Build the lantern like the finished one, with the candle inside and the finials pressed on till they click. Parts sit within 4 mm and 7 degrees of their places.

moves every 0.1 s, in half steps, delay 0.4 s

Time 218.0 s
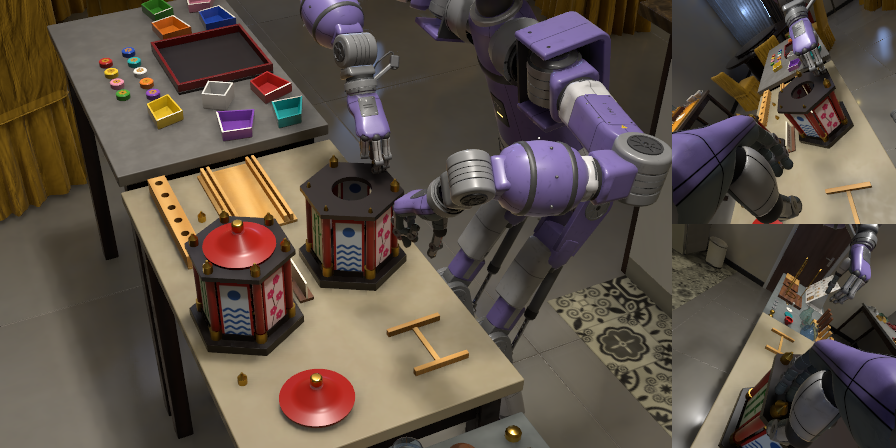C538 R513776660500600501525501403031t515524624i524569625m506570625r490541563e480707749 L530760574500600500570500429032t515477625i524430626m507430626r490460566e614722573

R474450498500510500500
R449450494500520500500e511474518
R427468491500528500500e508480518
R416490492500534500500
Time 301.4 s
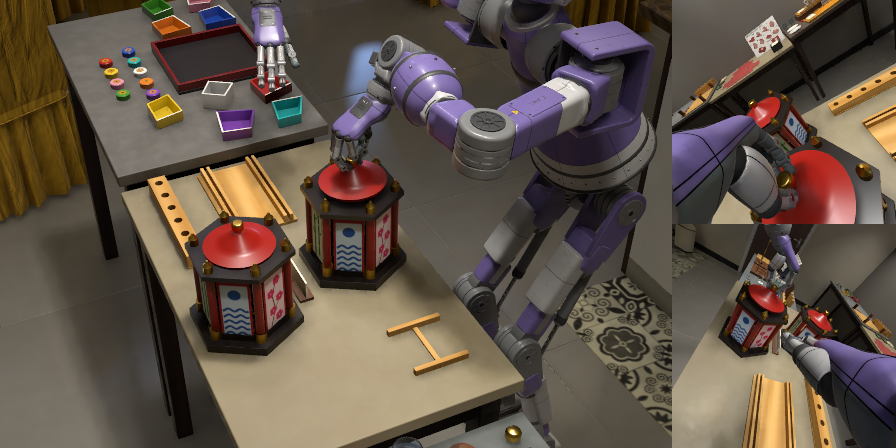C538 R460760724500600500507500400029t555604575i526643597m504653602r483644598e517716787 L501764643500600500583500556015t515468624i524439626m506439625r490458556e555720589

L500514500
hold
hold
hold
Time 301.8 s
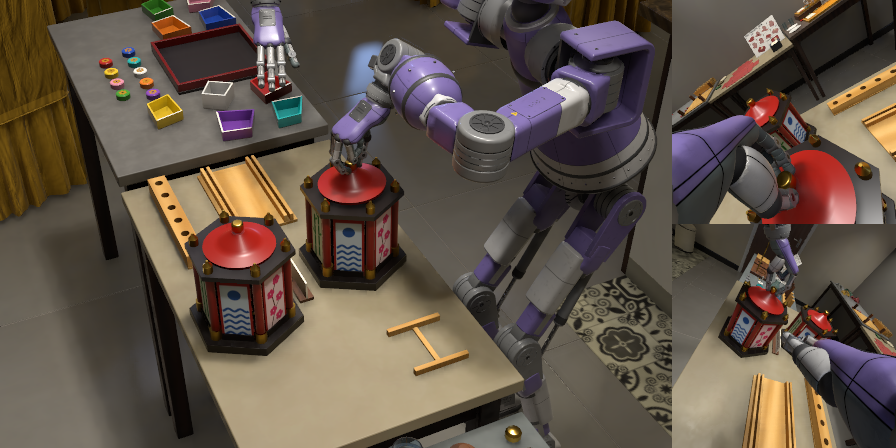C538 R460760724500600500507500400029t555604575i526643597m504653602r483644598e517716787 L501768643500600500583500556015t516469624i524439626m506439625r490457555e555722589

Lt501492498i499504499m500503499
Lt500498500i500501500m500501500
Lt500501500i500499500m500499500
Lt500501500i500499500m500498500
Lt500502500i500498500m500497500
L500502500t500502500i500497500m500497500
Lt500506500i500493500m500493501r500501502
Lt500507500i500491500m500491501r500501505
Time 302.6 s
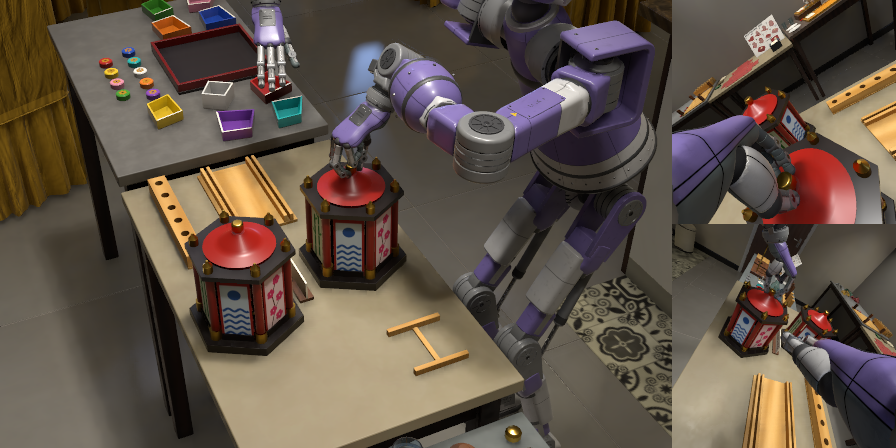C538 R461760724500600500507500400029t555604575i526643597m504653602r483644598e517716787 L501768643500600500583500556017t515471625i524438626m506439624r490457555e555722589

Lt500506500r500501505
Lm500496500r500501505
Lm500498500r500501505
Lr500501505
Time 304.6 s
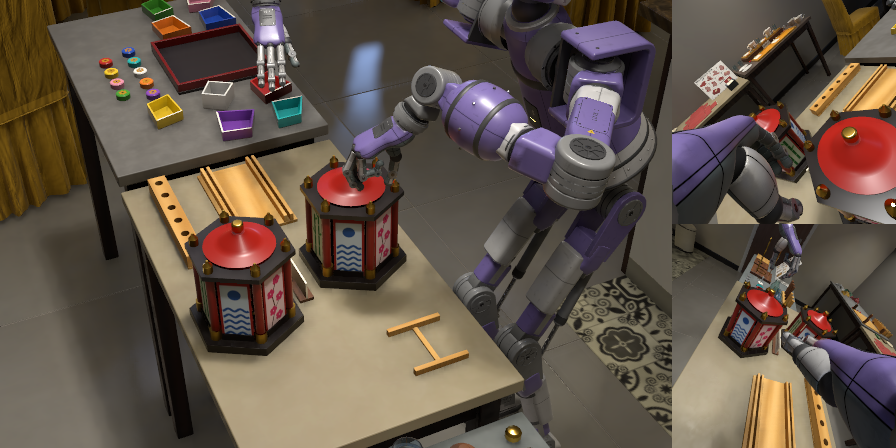C538 R461760723500600500507500400029t555604575i526643597m504653602r483644598e517715787 L512759615499600500600501504037t515479625i524427626m506427625r490459566e594721567

L526502435500538500500
L526502435499538499500
L527502438499536499500
L526502435500538500500
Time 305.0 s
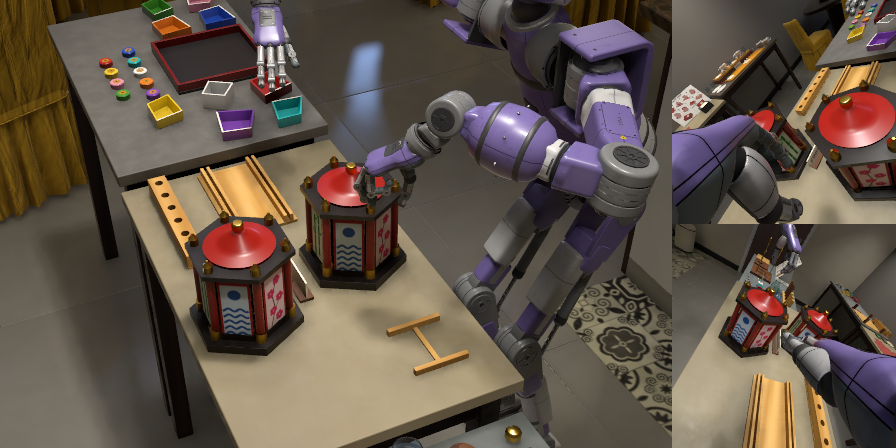C538 R461760723500600500507500400029t555604575i526643597m504653602r483644598e517715787 L518759602500600501597500477037t515479625i524427626m506427625r490459566e609723565

L525502436500538500500
L527504438499538499500
L524502441499536499500
L519502452499528499500
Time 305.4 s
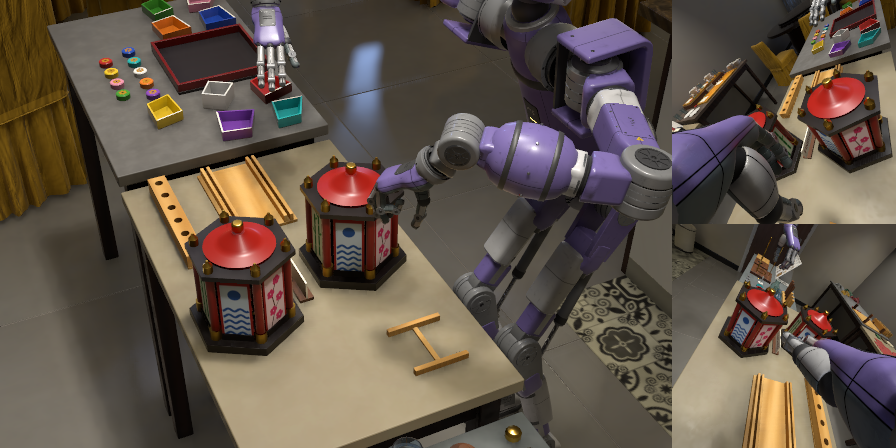C538 R460760724500600500507500400029t555604575i526643597m504653602r483644598e517715787 L523759590500600501589501455037t515479625i524427626m506427625r490459566e615723565

L513502468499518501500
L506500484499510501500
L503500494
hold
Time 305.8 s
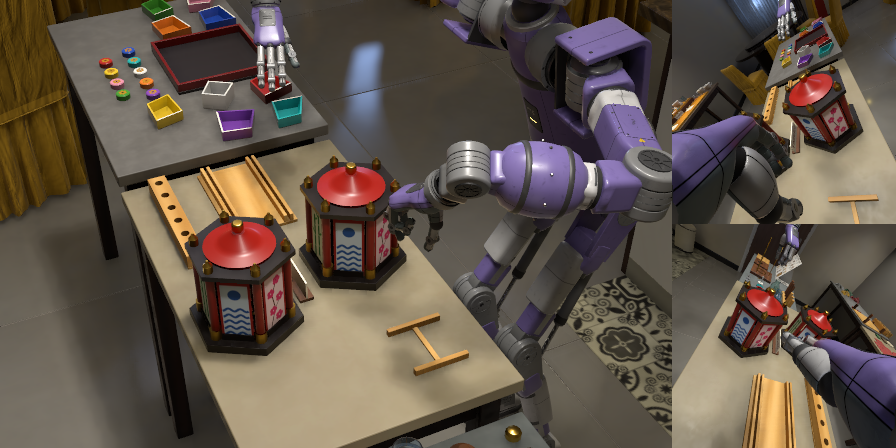C538 R461760723500600500507500400029t555604575i526643597m504653602r483644598e517715787 L528760577500600501574500433037t515479625i524427626m506427625r490459566e616724565

hold
hold
hold
hold
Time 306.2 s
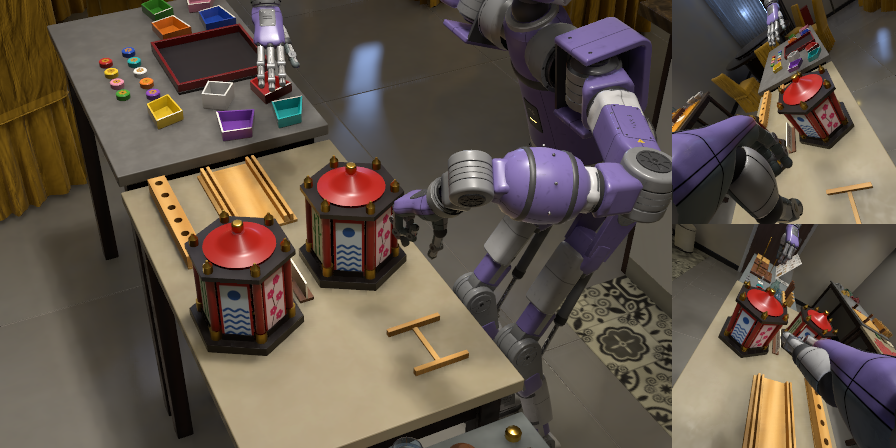C538 R461760724500600500507500400029t555604575i526643597m504653602r483644598e517715787 L529760574499600500570501428037t515479625i524427626m506427625r490459566e615724565

hold
hold
hold
hold
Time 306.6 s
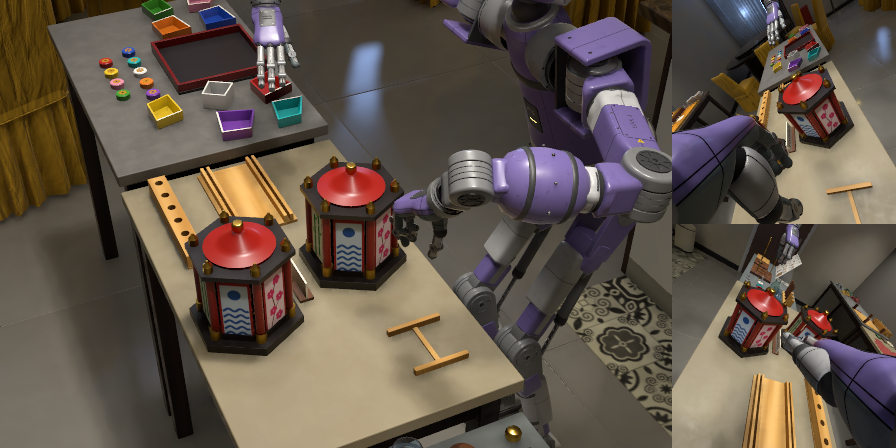C538 R461760723500600500507500400029t555604575i526643597m504653602r483644598e517715787 L529760574500600500570500428037t515479625i524427626m506427625r490459566e615724565

hold
hold
hold
hold
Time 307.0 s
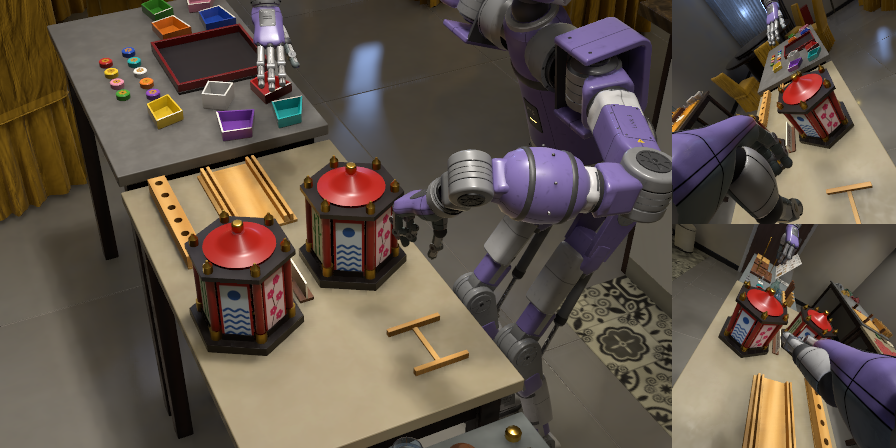C538 R461760723500600500507500400029t555604575i526643597m504653602r483644598e517715787 L529760574500600500570500428037t515479625i524427626m506427625r490459566e615724565

done
